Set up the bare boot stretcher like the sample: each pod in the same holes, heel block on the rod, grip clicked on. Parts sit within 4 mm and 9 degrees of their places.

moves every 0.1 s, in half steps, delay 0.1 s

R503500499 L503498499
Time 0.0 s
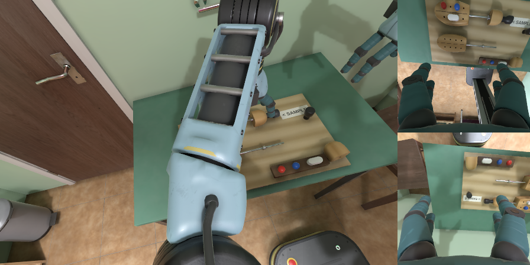C558 R597591344500600500404500473112t519434631i519566631m481566631r481434631e661549304 L512591315500600500596500527112t519566631i519434631m481434631r481566631e495548241

B502503500
B506511500
B511523500
B517535499
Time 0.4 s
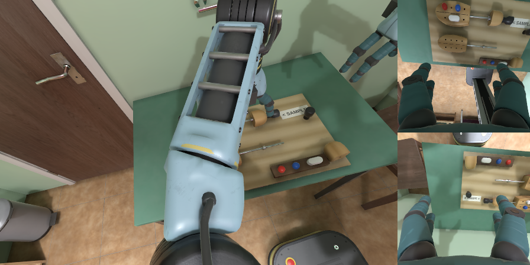C558 R595591344500600500404500473112t519434631i519566631m481566631r481434631e659549304 L511590315500600500596500527112t519566631i519434631m481434631r481566631e494548241

B522544499
R490498497 B527551499
B529556500
L503498497 B530559499
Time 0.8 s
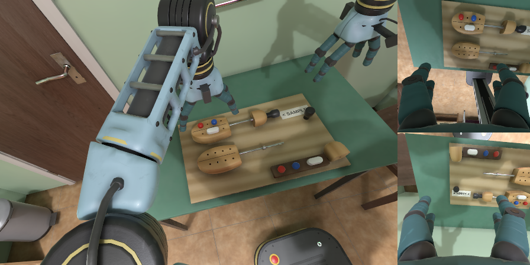C558 R573592349500600500404500473112t519434631i519566631m481566631r481434631e640549307 L489591320500600500596500527112t519566631i519434631m481434631r481566631e475548245

B530560499
B529557499
B527552500
B523545500
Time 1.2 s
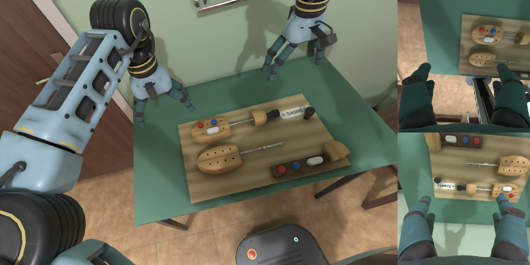C558 R547591354500600500404500473112t519434631i519566631m481566631r481434631e614549313 L462591325500600500596500527112t519566631i519434631m481434631r481566631e448548251

B518537500
B513526499
B507514499
hold
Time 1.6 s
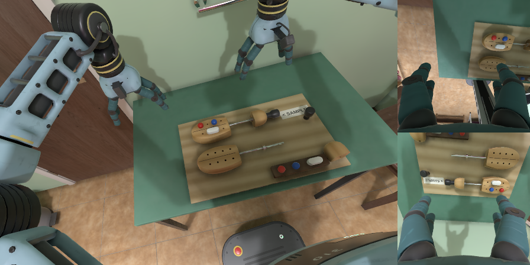C558 R531591357501600500404500473112t519434631i519566631m481566631r481434631e597549316 L447591328500600500596500527112t519566631i519434631m481434631r481566631e431548254

hold
hold
hold
hold
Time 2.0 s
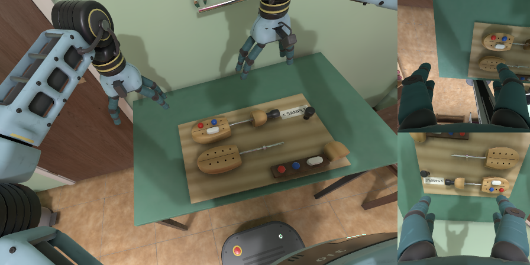C558 R533591357500600500404500473112t519434631i519566631m481566631r481434631e596549316 L448590328500600500596500527112t519566631i519434631m481434631r481566631e430548254

hold
hold
hold
R515514484500488500500t500506500i500494500m500494500r500506500 L501504490500488500500
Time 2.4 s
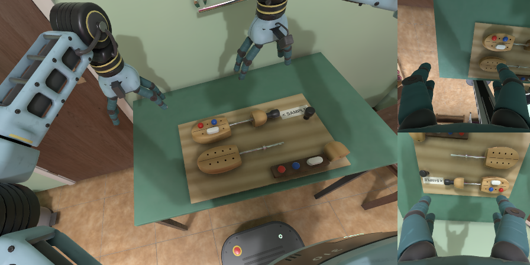C558 R532591357500600500404500473112t519434631i519566631m481566631r481434631e596549316 L447591328500600500596500527112t519566631i519434631m481434631r481566631e430548254

R528532471500476500500t500512500i500488500m500488500r500512500 L496512480500474500500
R547560450500456500500t500512500 L491522468500454500500
R565578432500440500500t500511500i500489500m500489500r500511500 L488528457500440500500
R580594418500428500500t500511500i500489500m500489500r500511500 L485532447500428500500
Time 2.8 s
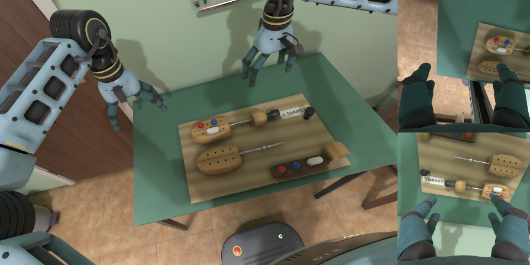C558 R536597353500600500408500460093t519446631i519555631m481555631r481445631e601550317 L446593326500600500591500541112t519566631i519434631m481434631r481566631e428549252

R588604412498420499500t500511500i500489500m500489500r500511500 L484536443500422500500
R589608408498418499500t500511500i500489500m500489500r500511500 L482538442500418500500
R590612406498416499500t500511500i500490500m500490500r500510500 L483540440500418500500
R590612404498416499500t500511500i500489500m500489500r500511500 L482540442500416500500e477516447
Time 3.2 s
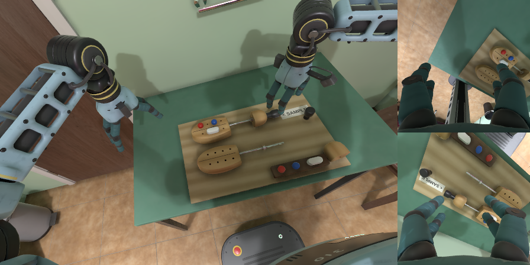C558 R549613340500600501433501426067t519459631i519543632m481543632r481457632e619557315 L443599317500600500567499574112t519566631i519434631m481434631r481566631e423552244

R590612404498416499500t500512500i500489500m500489500r500511500 L482540442500416500500
R590610404498416499500t500512500i500489500m500489500r500511500 L483538440498416499500
R588610406498416499500t500506499i500488499m500488499r500512499 L482538442498418499500
R585606409498418499500t500506499i500494499m500494499r500506499 L484536445498422499500
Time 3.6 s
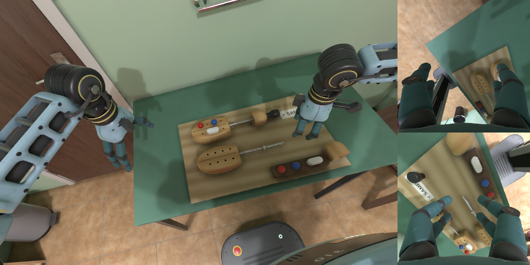C558 R563631325500600501472501404041t519474632i519531632m481531632r481469632e635566309 L440605308500600501527499596112t519566631i519434631m481434631r481566631e419555235

R579600414498424499500t500504500i500494500m500494500r500506500 L484534449500426500500
R561588433498442499500t500503499i500495499m500495499r500505499e550530455 L488528457499440502500
R541574454500462500500t500514496i500477493m500477493r500523493e528520471 L491520468499454502500
R522554475500480500500t500504499i500493498m500493498r500507498 L496512480
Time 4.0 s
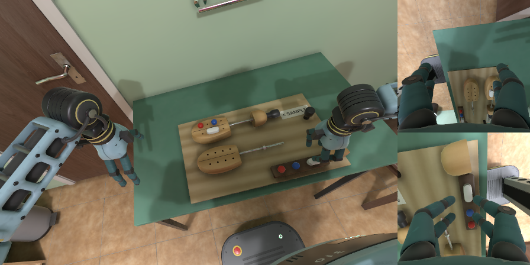C558 R574646313500600500511500401028t519478630i519523631m481523631r481477631e647573299 L438610301500600501489499599112t519566631i519434631m481434631r481566631e417559227

R510536488t500512497i500482494m500482494r500518494
Rt500493502i500509503m500509503r500491503
hold
hold
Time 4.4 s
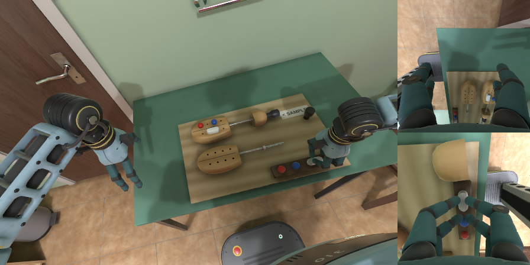C558 R576652311500600500517500401012t519484629i519512628m481512628r481488628e648574298 L437612299499600500481500598112t519566631i519434631m481434631r481566631e416561225

Rt500496501
hold
hold
L501500498
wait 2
L501498496
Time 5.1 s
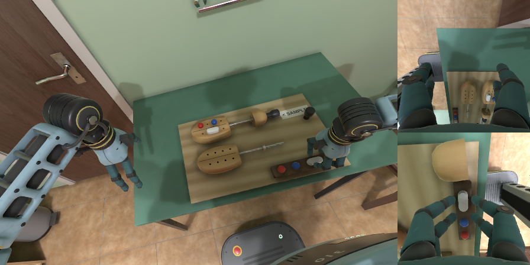C558 R576652311500600500516500401027t519478631i519521631m481521631r481479631e648574298 L437612299499600500481500598112t519566631i519434631m481434631r481566631e416561225

hold
L501498496
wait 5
R501512498500496500500
R500526500500494500500
R500536500
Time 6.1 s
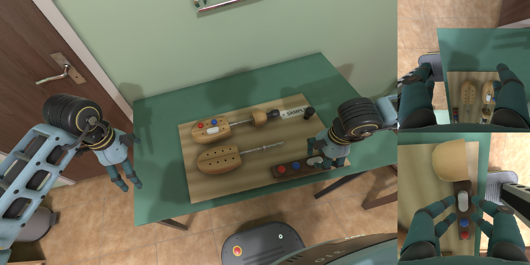C558 R576653311500600500517500401027t519478631i519521631m481521631r481479631e648575298 L437612299499600500481500598112t519566631i519434631m481434631r481566631e416561225

R500536500
R501530498
R501522498
R501514498
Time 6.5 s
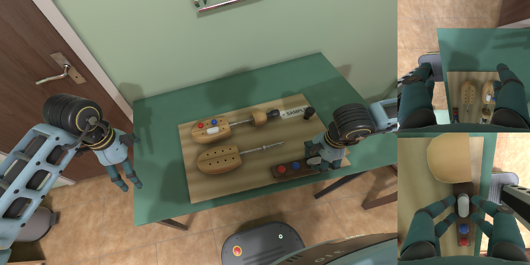C558 R576658311500600500519500402027t519478631i519521631m481521631r481479631e647576299 L437612299499600500481500598112t519566631i519434631m481434631r481566631e416561225

hold
hold
hold
Rt500505500i500496500m500496500r500504500
hold
